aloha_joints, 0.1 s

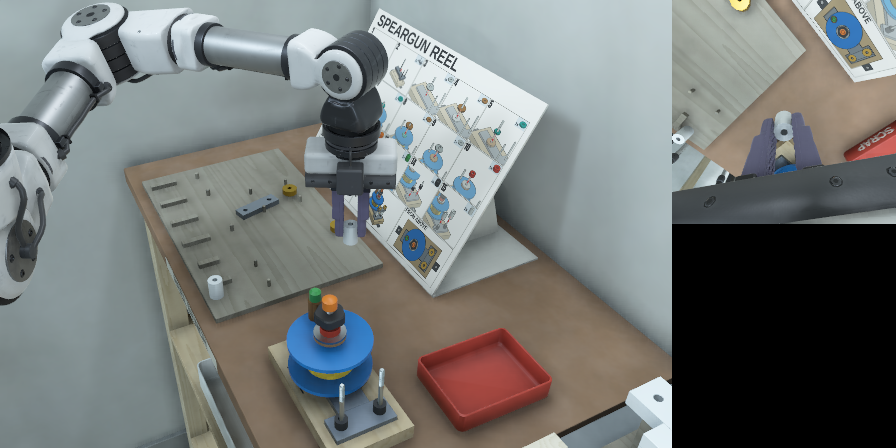R joints -49 101 80 116 77 94 63, 662 -80 978, 1 1 -100, 75 -67 0, 18. Torso joints 615. Base. Camera 191 -638 1503, 51 64 -58, 78 -62 0
[-0.847, 1.759, 1.397, 2.029, 1.340, 1.643, 1.094, 0.16, 0.615, 0.000, 0.000, 0.000]

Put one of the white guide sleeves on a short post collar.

[-0.729, 1.791, 1.384, 2.070, 1.299, 1.626, 0.931, 0.00, 0.615, 0.000, 0.000, 0.000]
